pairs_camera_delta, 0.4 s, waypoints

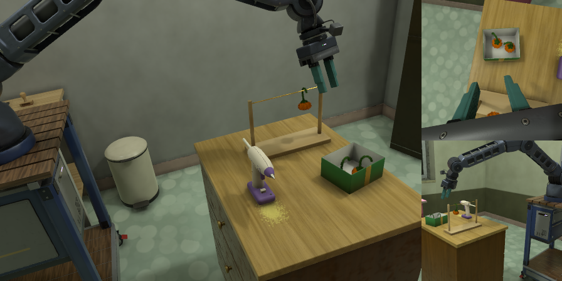R 317 -148 893, 34 93 17, -78 38 -51, 42. Camera 1308, -13 -85 -50

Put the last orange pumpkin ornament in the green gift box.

position x=-47 y=-57 z=+87 rotation rx=-3.1 ry=+14.6 rz=+3.8 grip=+7
